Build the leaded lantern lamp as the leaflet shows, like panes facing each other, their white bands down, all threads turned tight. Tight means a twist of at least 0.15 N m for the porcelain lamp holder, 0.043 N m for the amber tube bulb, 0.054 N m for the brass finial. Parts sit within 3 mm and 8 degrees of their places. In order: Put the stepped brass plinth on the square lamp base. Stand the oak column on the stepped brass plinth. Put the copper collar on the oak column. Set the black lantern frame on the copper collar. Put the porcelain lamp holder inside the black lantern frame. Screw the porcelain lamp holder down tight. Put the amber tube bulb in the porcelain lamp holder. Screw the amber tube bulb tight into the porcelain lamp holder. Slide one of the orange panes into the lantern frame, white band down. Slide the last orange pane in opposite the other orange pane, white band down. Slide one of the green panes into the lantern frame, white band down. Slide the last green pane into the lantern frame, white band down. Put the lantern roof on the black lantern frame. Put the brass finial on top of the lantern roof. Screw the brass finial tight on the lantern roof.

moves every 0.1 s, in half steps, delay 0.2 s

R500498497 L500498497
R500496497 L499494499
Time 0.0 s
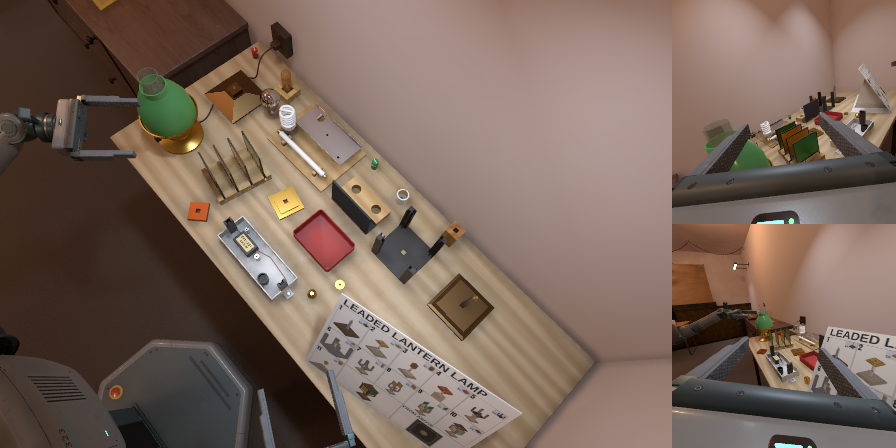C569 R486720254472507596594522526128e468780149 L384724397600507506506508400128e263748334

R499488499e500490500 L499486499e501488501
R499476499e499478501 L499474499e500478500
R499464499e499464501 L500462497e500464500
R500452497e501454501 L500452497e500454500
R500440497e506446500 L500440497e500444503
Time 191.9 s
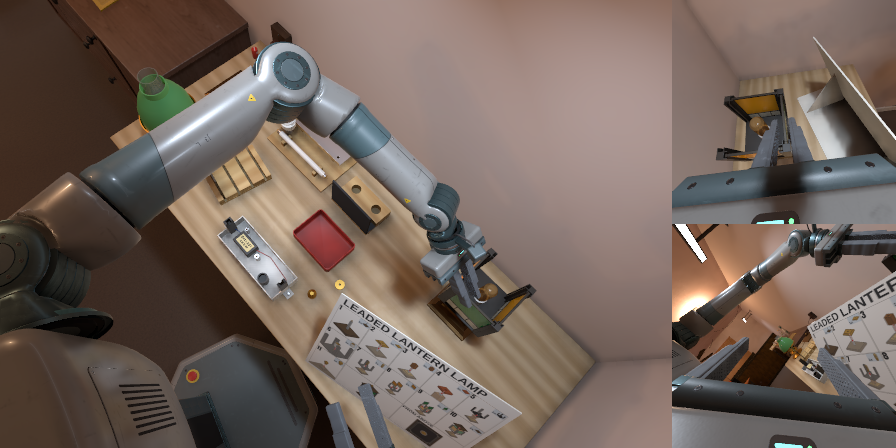C569 R512709248466495594547586521128e463727140 L577723296544576453427500431019e481637362

L447482535501466503500e468446525
Re504500500 L447488533501466503506e448498538
L441492538499462502500
L431494546499456502500
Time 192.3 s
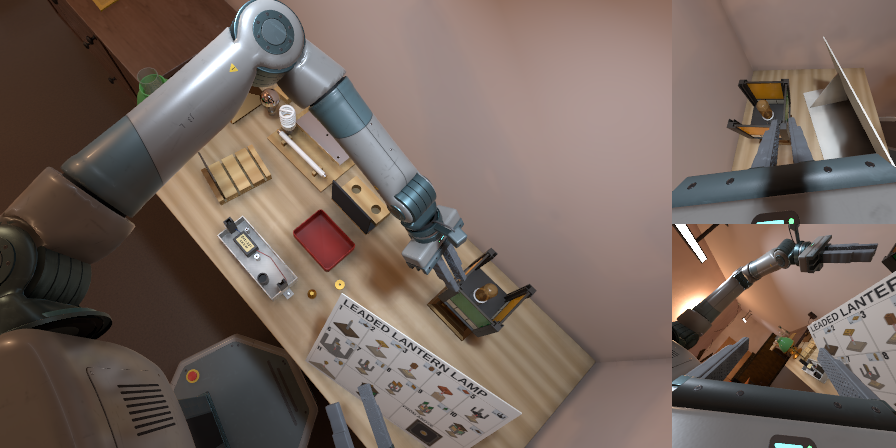C569 R512709248466495594547586521128e463726140 L569719303551577463441500419021e475622368

L424498554500452500500
L422502557502450501500e414560543
L419506558502450501500e422550534
L417510557502450501500
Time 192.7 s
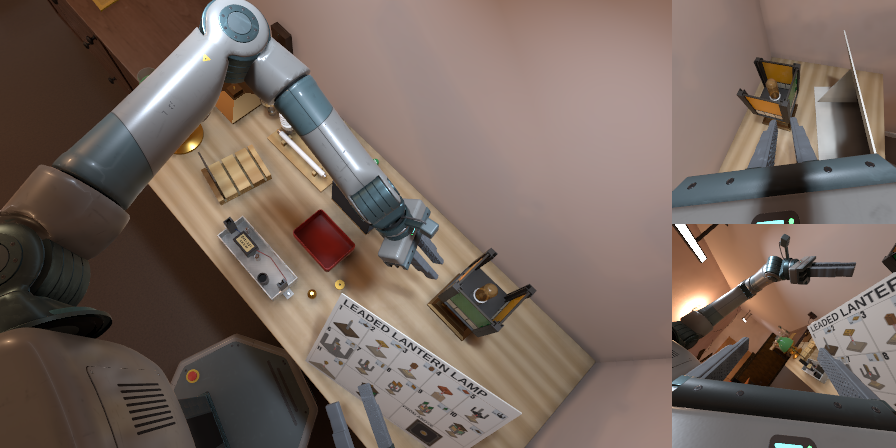C569 R511709248466496594547586521128e463726140 L557718311558578476463499407025e461630377

L416514556501450503500
L414516555499450502500
L413518556499450502500e439540514
L410520557501450503500e446534511
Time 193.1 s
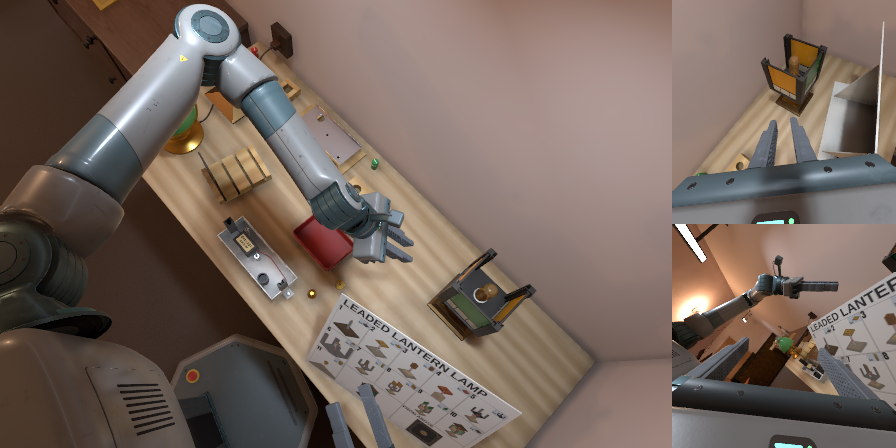C569 R512709248466495594547586521128e463726140 L543720321561579494491500400025e448639382

L408520556501450503500e450530509
L409520554501452503500e452530505
L409520554501452503500e452528505
L408520553501452503500e453528504
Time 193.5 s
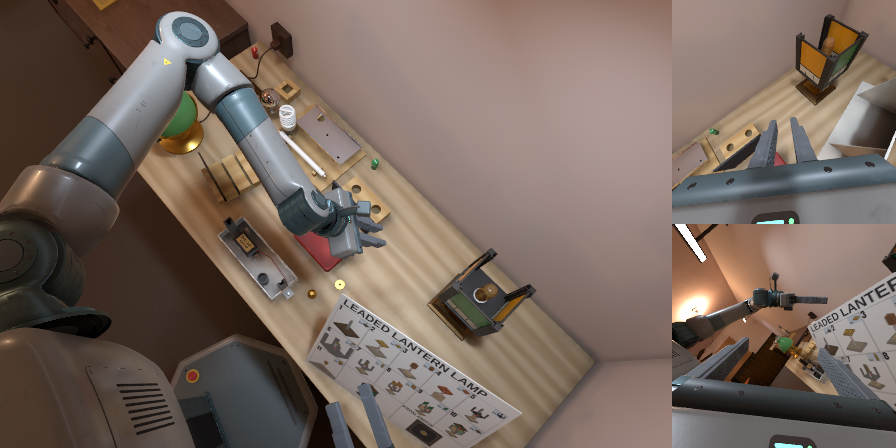C569 R511709248466496594547586521128e463727140 L528724331559580512520499402025e438645385

L405520554501450503500e455524505
L405520554499450502500e454522502
L405520554499450502500e454520502
L405522554499450502500e455518500
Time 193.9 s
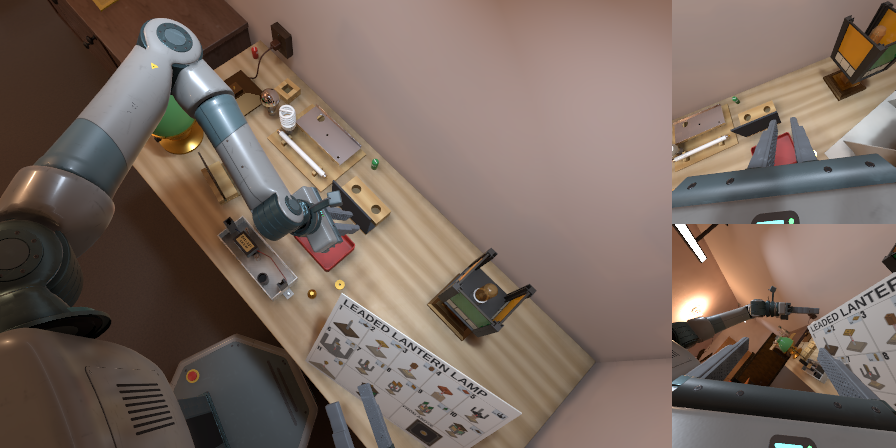C569 R511709248466496594547586521128e463726140 L513728340553580528547500412025e429650386

L406520552501450503500e457518501
L403520553501450503500e457512501
L403520550499450502500
L403520550499450502500
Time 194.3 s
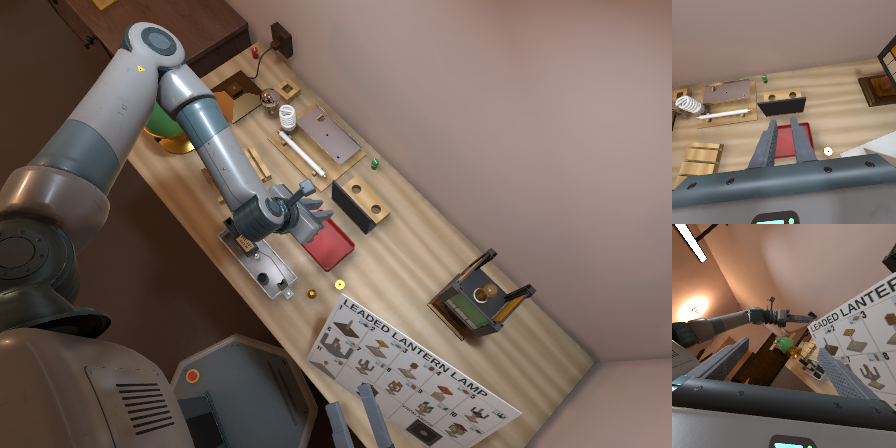C569 R511709248466496594547586521128e463726140 L497731349542581541571499429025e420653386

L403518550499452502500
L401518549499452502500
L401518549499450502500e450494501
L402518547499450502500e452492501
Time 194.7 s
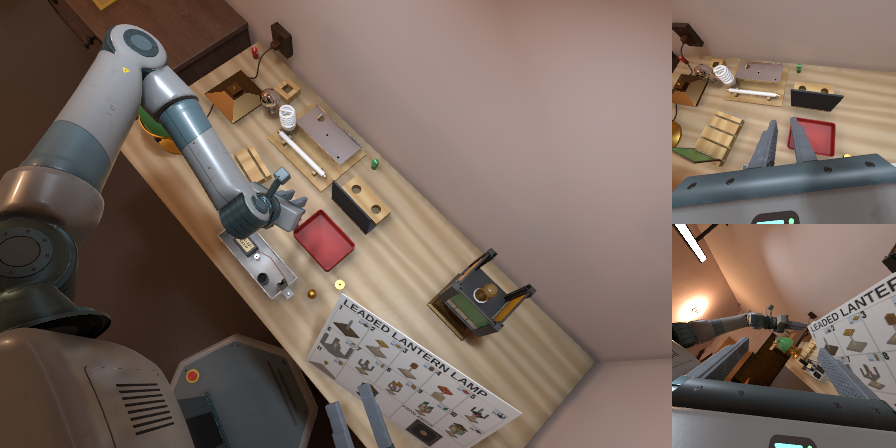C569 R511709248466496594547586521128e463726140 L481735358528582550588499452025e411654386

L402518547499450502500e450488501
L401516545497450501500e446484499
L399516545497450501500
L400516543497450501500
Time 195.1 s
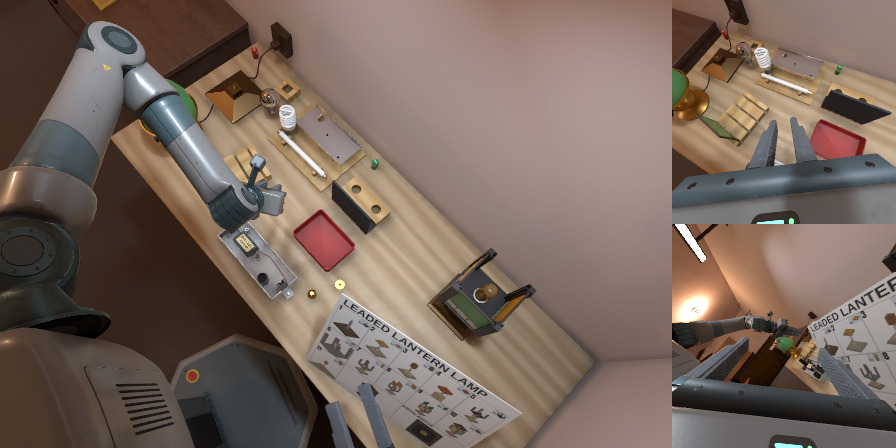C569 R511709248466496594547586521128e463727140 L464738367512583555598500480025e402653386

L400516543497452501500
L401516542497452501500
L401516542497452501500
L401516542499450502500
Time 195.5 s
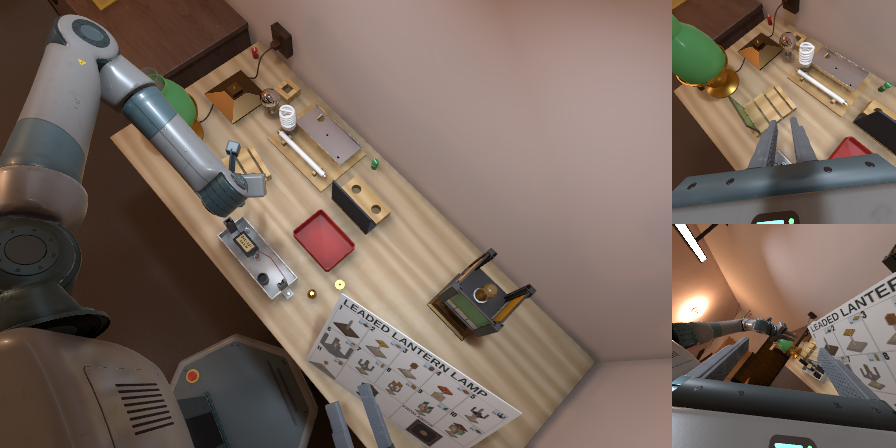C569 R511709248466496594547586521128e463726140 L447742375496584554600499508025e392650386

L401516542499450502500
L405514539498452499500
L418512533498458499500
L432508526498466499500
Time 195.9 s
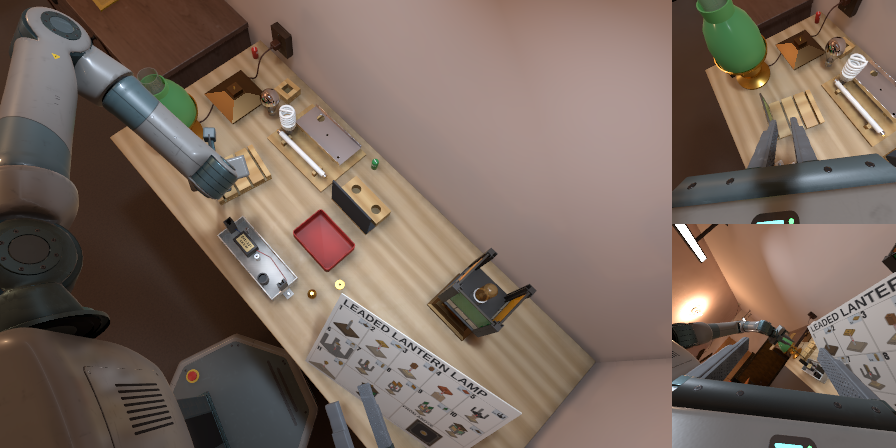C569 R511709249466496594547586521128e463726140 L431745382480584550593500537025e382645385

L458504514
L480500506500490500500
hold
hold
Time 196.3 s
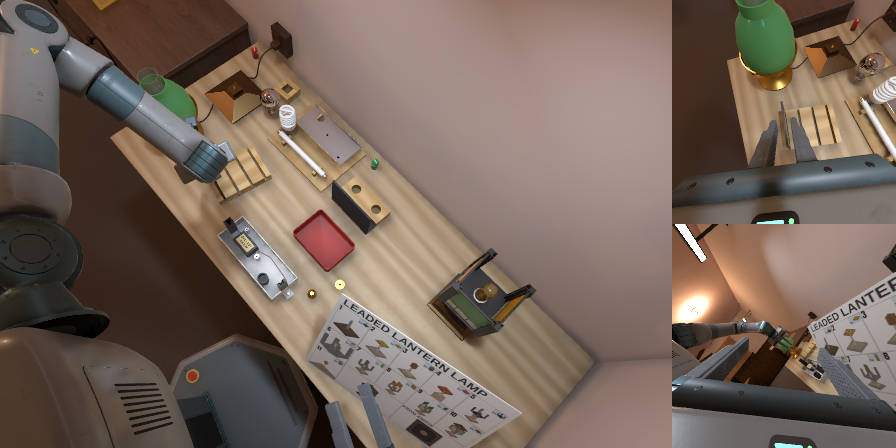C569 R511709249466496594547586521128e463726140 L420747386472585545585500553025e376641383

hold
L499498497
hold
L500498496
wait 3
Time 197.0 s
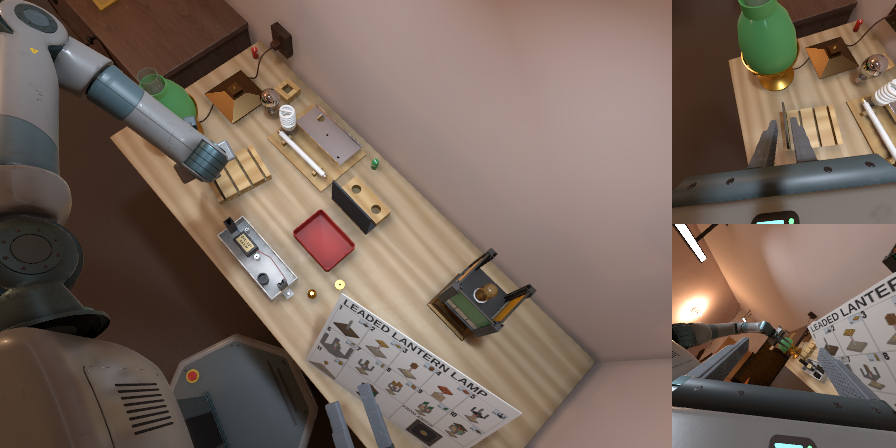C569 R511709249466496594547586521128e464726140 L420747387472585545584500554025e375641383

L496518502
L493538507
L491554511
L490560513
L491556511e520520503
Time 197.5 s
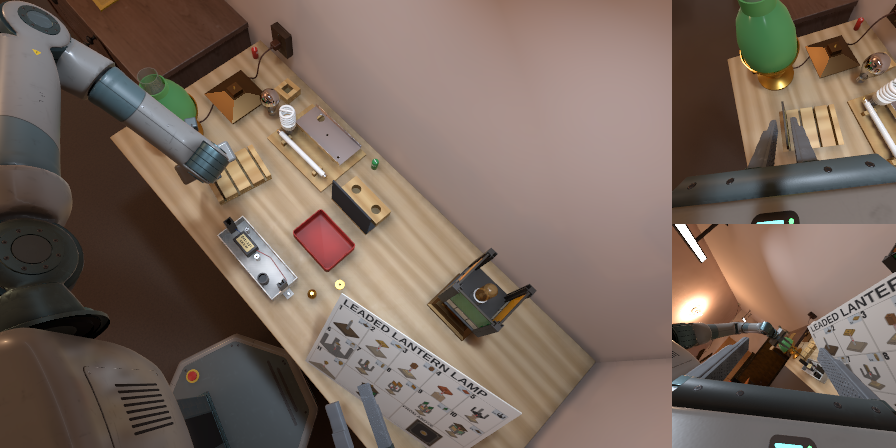C569 R511709248466496594547586521128e464726140 L420749387472585545584500554025e376642383

L492548509
L495534508
L495526504
L494516501
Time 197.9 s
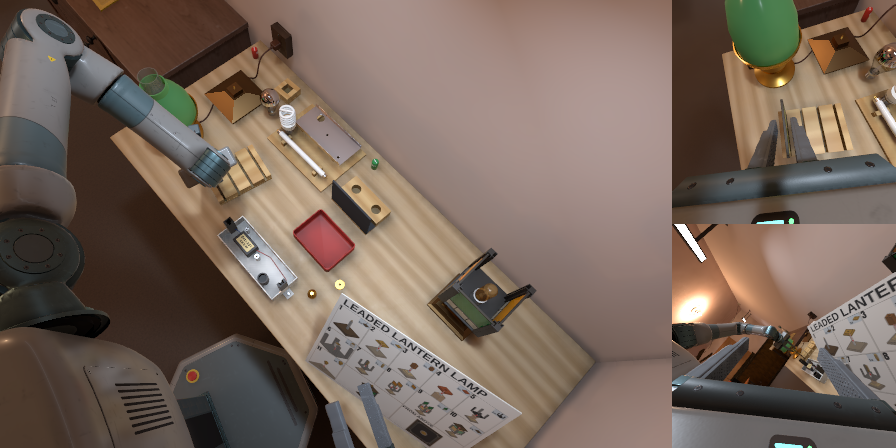C569 R511709249466496594547586521128e464726140 L418759390471585545584500554025e379646384

hold
hold
L499498497500502500476
hold
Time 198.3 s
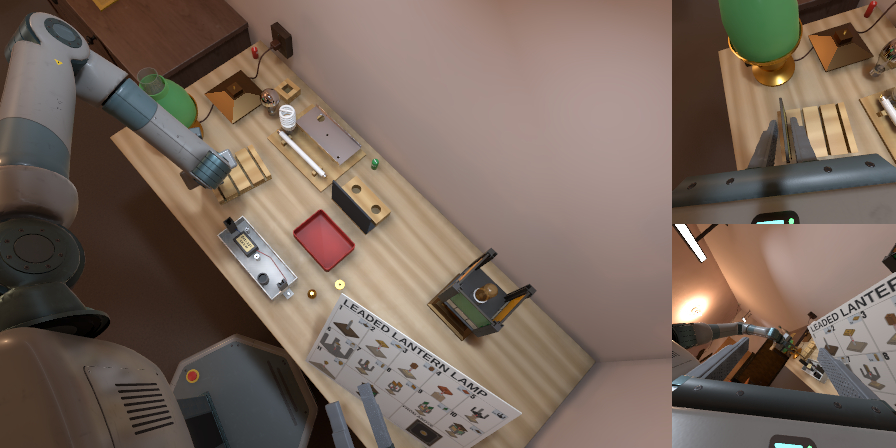C569 R511709249466496594547586521128e463726140 L418763391472585545584500554025e380647384

hold
L499496497
hold
hold
hold
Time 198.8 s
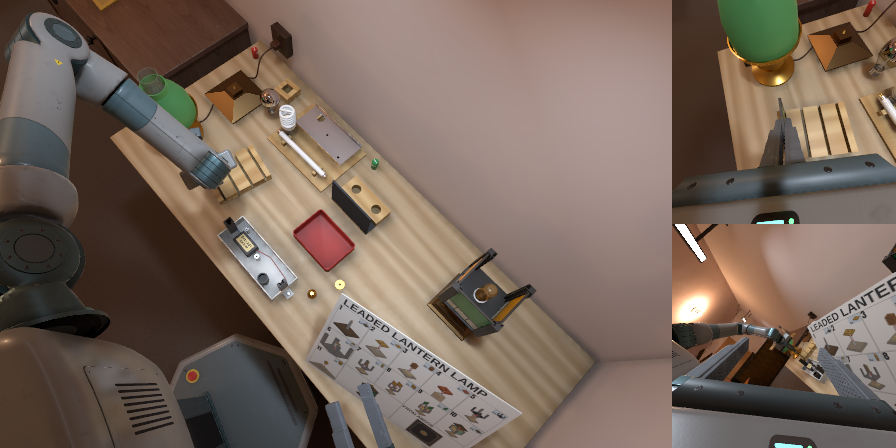C569 R511709249466496594547586521128e463726140 L418763390472585545585500553005e380647384

hold
hold
L499494497
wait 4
L499472497
L501446498
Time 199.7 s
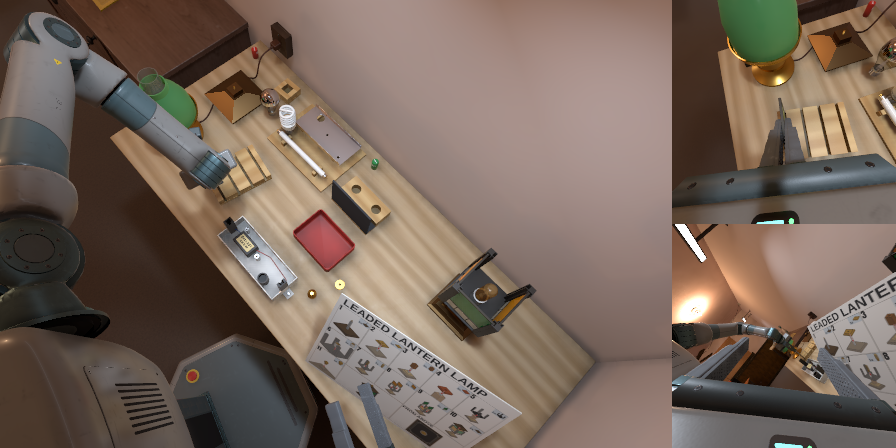C569 R511709249466496594547586521128e463726140 L418763390472585545585500553005e380647384

L508428495500506500500
L518426490500512500500
L537430486503526499500
L558440479501536498500
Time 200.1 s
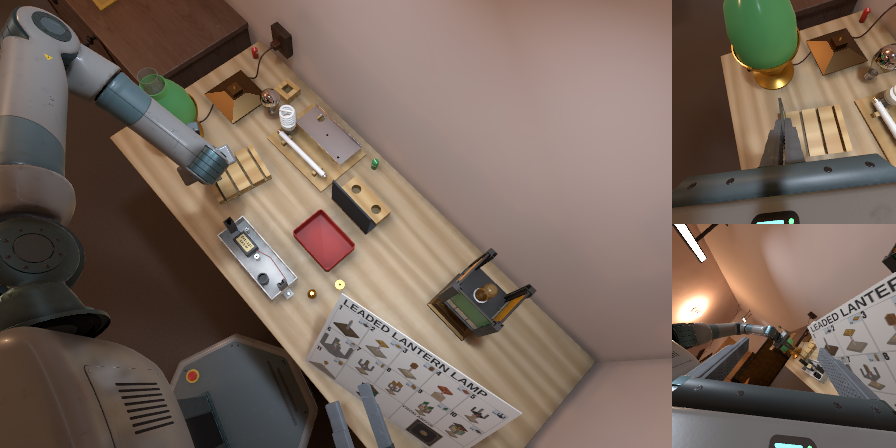C569 R511709249466496594547586521128e463726140 L418756390472585545585500552005e377643384

L574448473500544500500
L585452470500546500500
L592454466500548500500
L596456463500548500500
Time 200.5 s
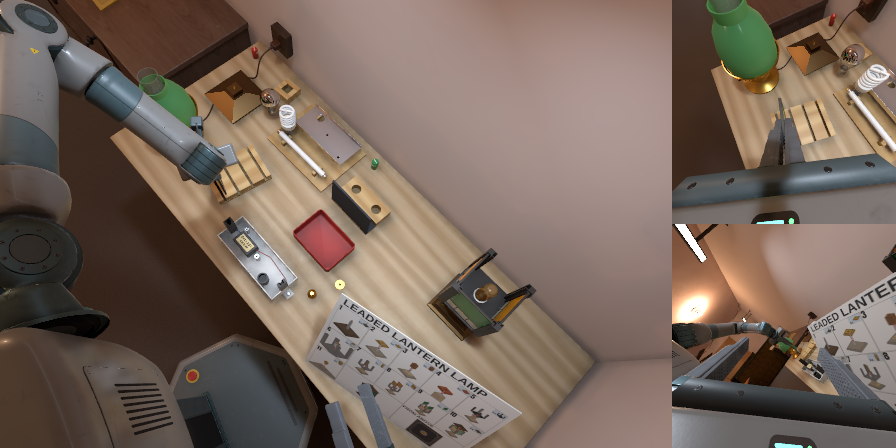C569 R511709249466496594547586521128e464726140 L426746388481585549593500536005e376640384

L600460461500548500500
L603460460501548498500e547510511
L604462459501548498500
L606462458501548498500
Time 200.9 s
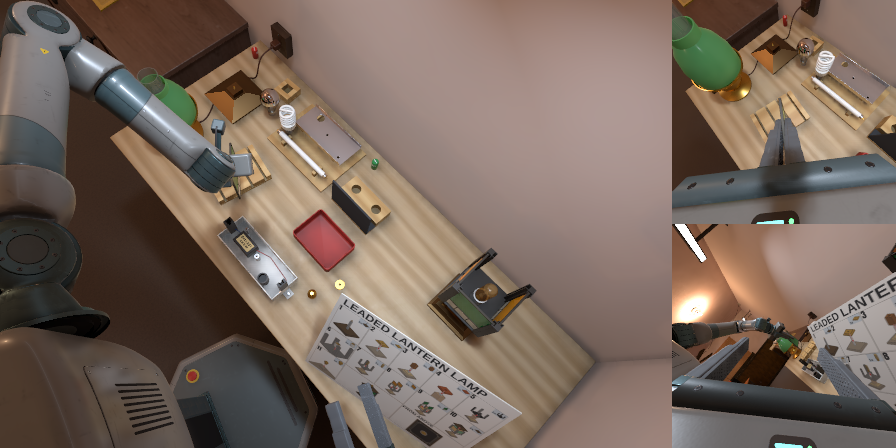C569 R511709249466496594547586521128e464726140 L442739382495585552600500508005e381643385

L607462456500548500500
L607462456500548500500
L609462455500548500500
L607464454500548500500
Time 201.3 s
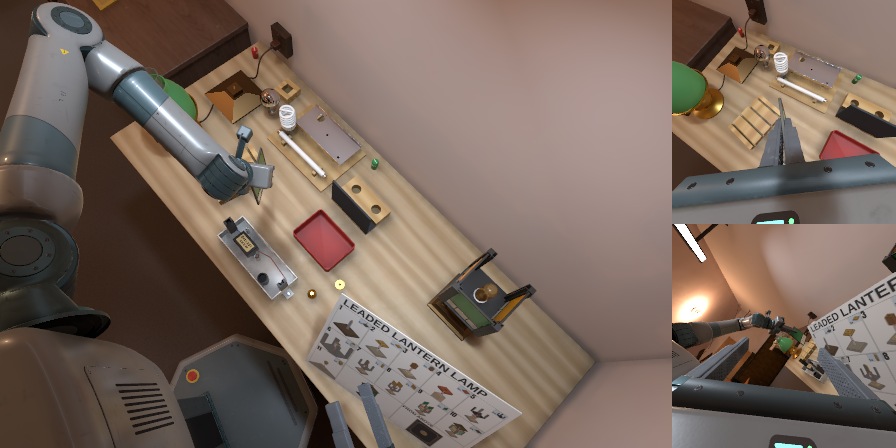C569 R511709249466496594547586521128e464727140 L460733376510585552598500480005e389644387

L607464454501548498500
L607462454501548498500e560496507
L608462452501550498500e562490506
L607462454500550500500
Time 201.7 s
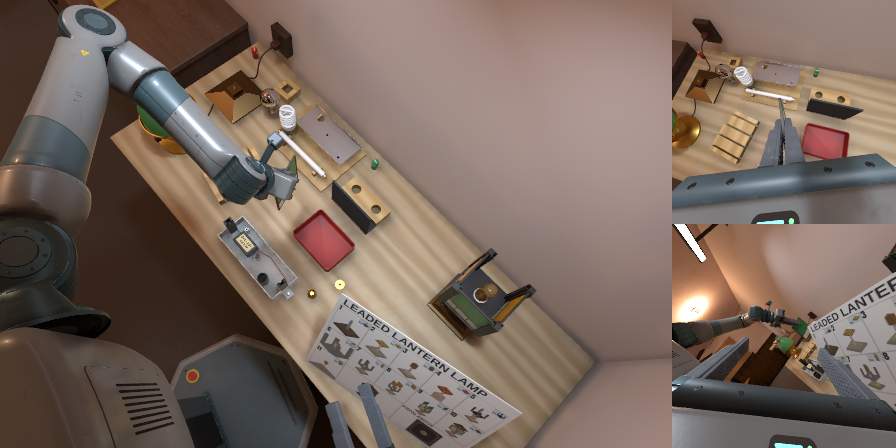C569 R511709249466496594547586521128e463727140 L479727368524585547589500454005e399646388

L608464452500548500500
L608464452500548500500
L606462451499548497500
L605462453499548497500
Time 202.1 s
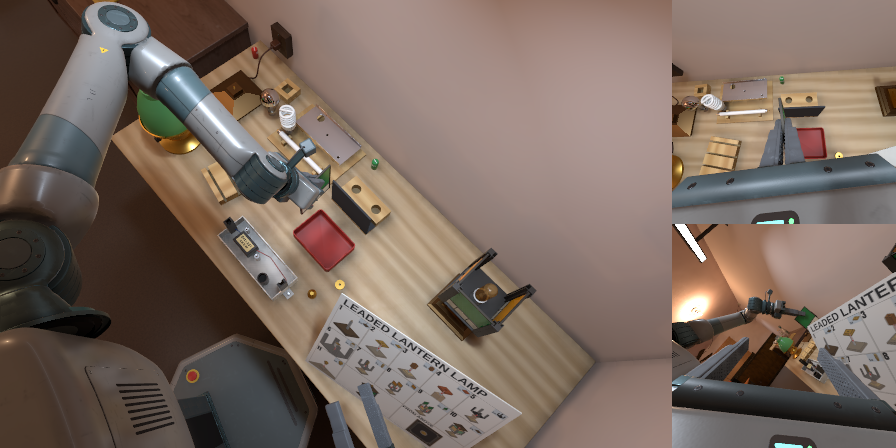C569 R511709249466496594547586521128e463727140 L497722361536585538572501430005e410645388

L605462450499548497500e563480497
L605462450500548500500e569478496
L605462450500548500500e570474494
L605462450500548500500e569478491
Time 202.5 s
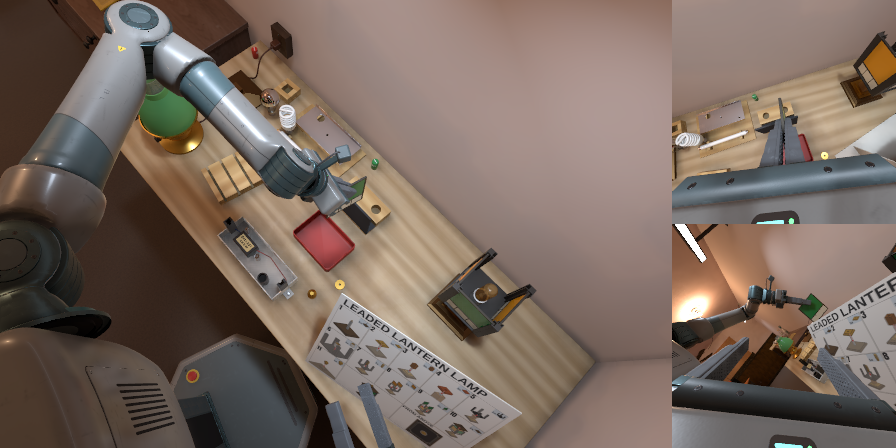C569 R511709248466496594547586521128e463727140 L516716353546585526550500413005e420643388

L605462450501548498500e570474490
L605462450501548498500
L603462451501548498500
L602462450498548499500
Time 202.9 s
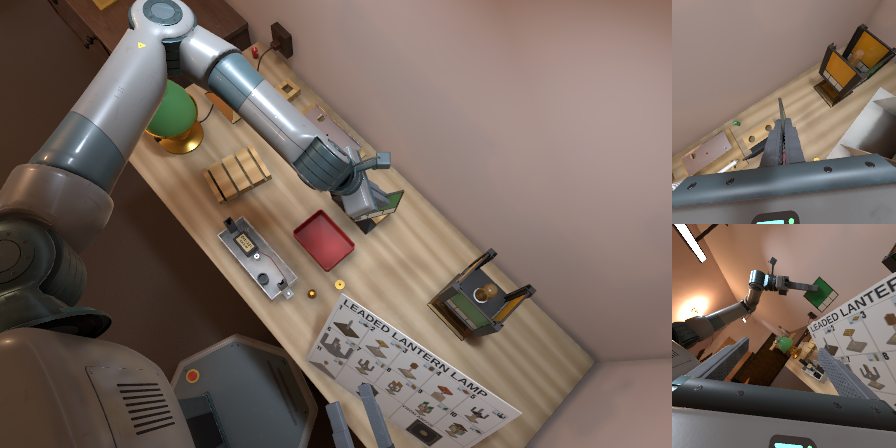C569 R512709248466496594547586521128e463726140 L534710345551585512523500403005e432639387

L602464450498548499500
L602464450499548497500
L602468450501548498500e588478465
L602468450501548498500e588482461
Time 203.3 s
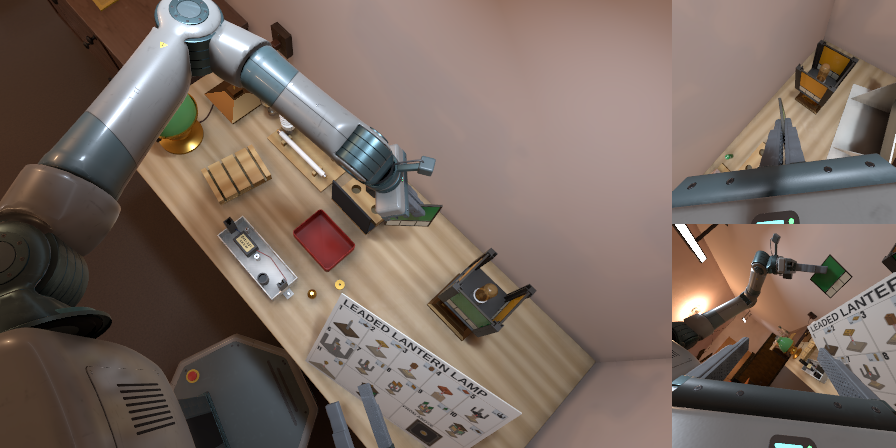C569 R511709248466496594547586521128e463726140 L551705337552585497495500400005e445635384

L602472450501548498500e592488454
L601474452501548498500e591498448
L601482452499548497500e596508440
L600488454501548498500
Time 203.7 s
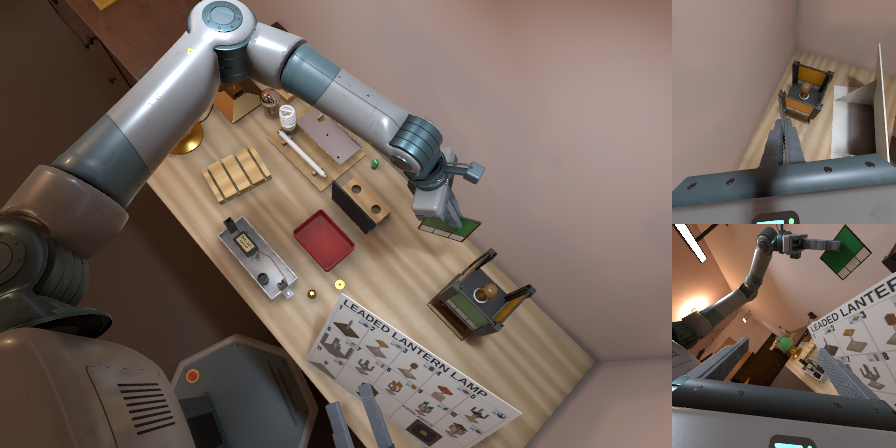C569 R512709248466496594547586521128e463726140 L569700329549585483467499405005e460632377

L600496454501548498500
L599498455501546498500
L583504462501540498500
L563506471501532498500
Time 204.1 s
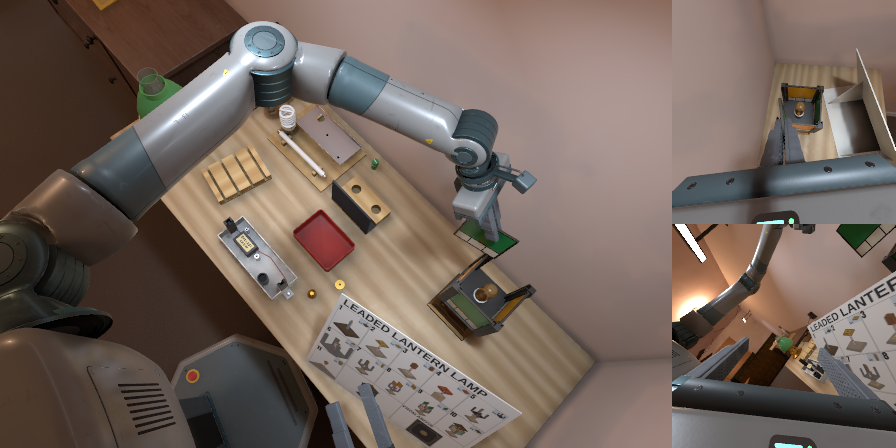C569 R512709248466496594547586521128e463727140 L587698321542585469442499418005e477633366

L537502483
hold
L501496498
hold
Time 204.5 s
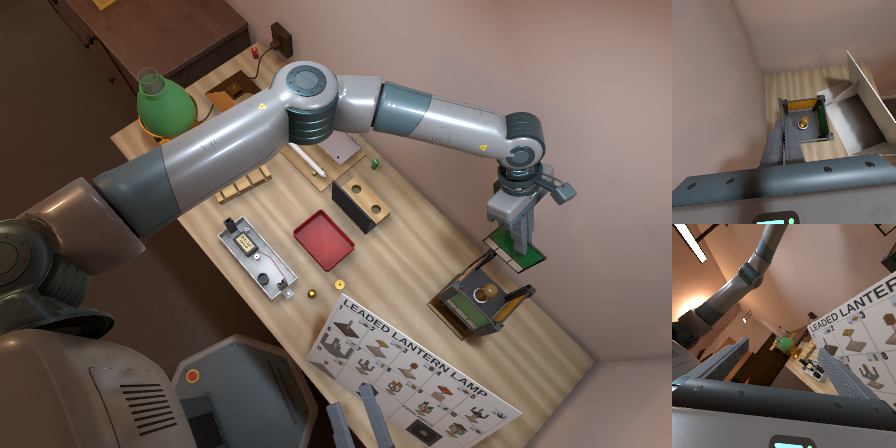C569 R512709248466495594547586521128e463727140 L599699316535585461427499432005e490637353

hold
hold
hold
hold
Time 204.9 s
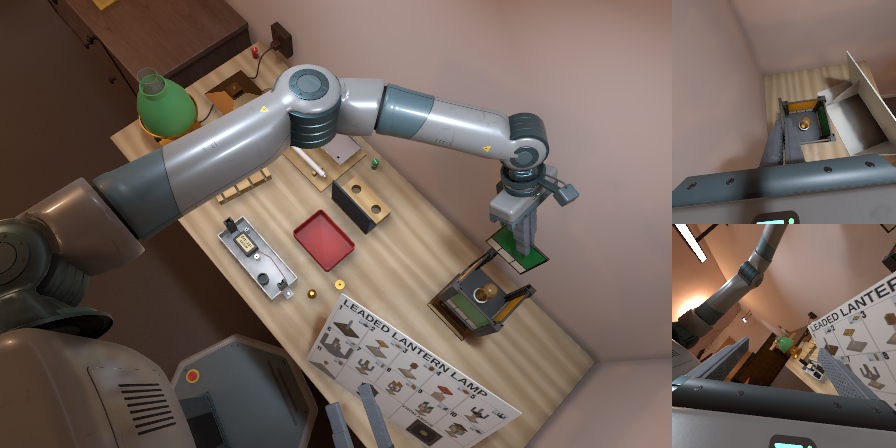C569 R511709248466495594547586521128e463727140 L600699316535585461426500432005e491637352

L494500501
hold
hold
hold
hold
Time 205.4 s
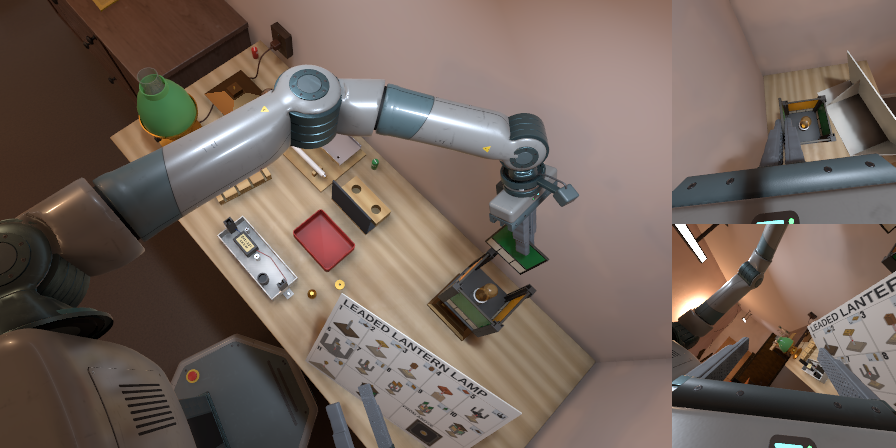C569 R512709248466495594547586521128e463727140 L600699316535585461426500432005e491637352

L510500485
L521502471498502499500
L528506463
L526508467
L517510477
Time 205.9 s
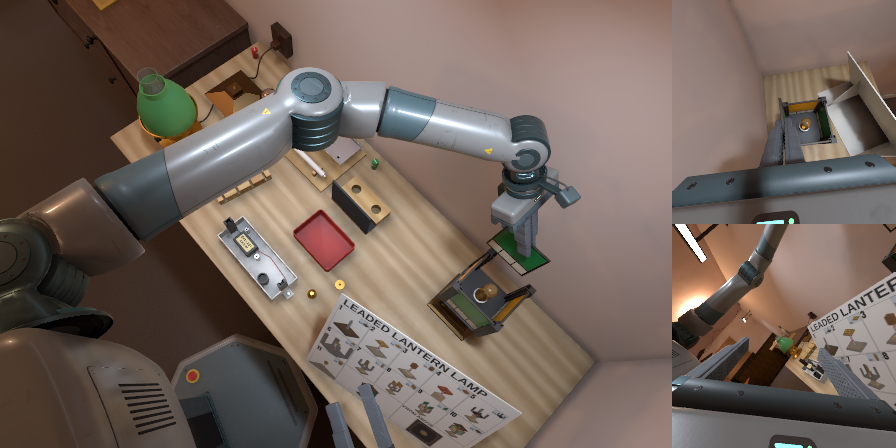C569 R511709248466496594547586521128e463727140 L601700314535585461426500432005e493637350

L507514488
L500516496
L497516501
L497510501
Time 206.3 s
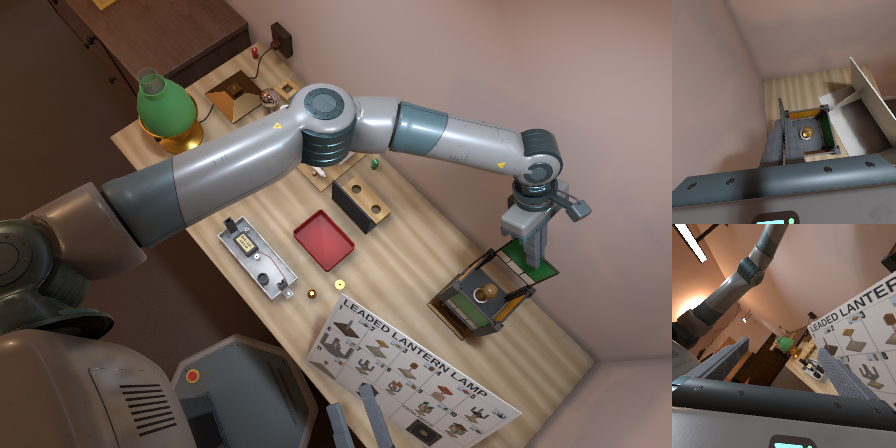C569 R512709248466495594547586521128e463727140 L605702309535585460426499433005e496639345

L496504500
hold
hold
hold
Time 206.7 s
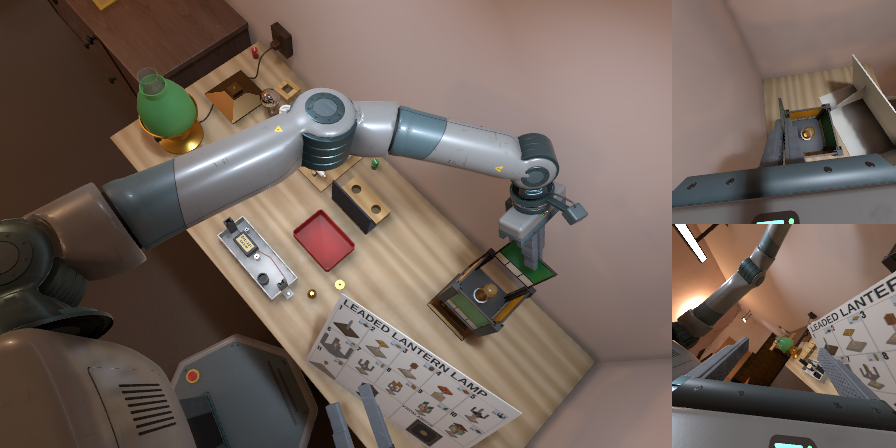C569 R512709248466495594547586521128e463727140 L605705309535585460426499433005e496640344

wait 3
L494496501
hold
hold
L494496501502500501500
hold
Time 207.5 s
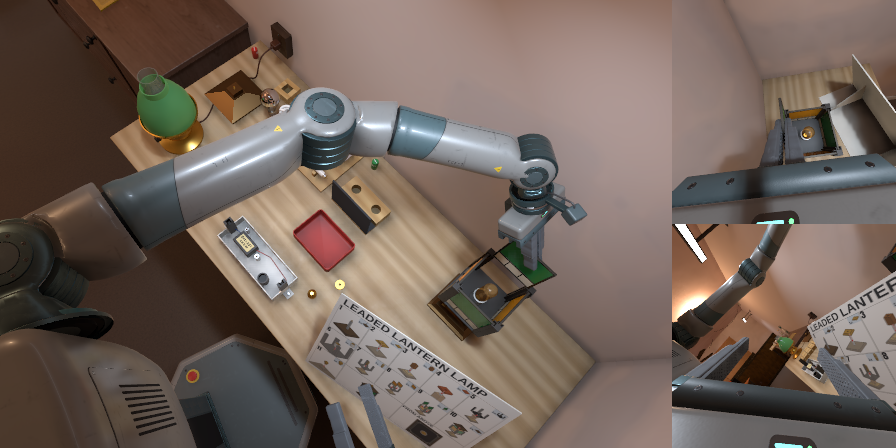C569 R512709248466495594547586521128e463727140 L605705309535585460426500433005e496640345

hold
L496522502
L496546502
L494572501
L494586501
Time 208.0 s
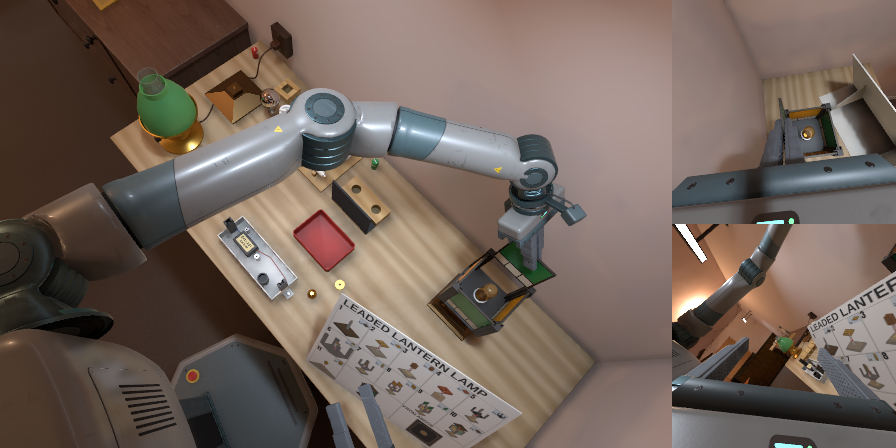C569 R512709248466495594547586521128e463727140 L605706309536585461426500433005e496640344

L494592501
L494592501
L494582501
L494566501
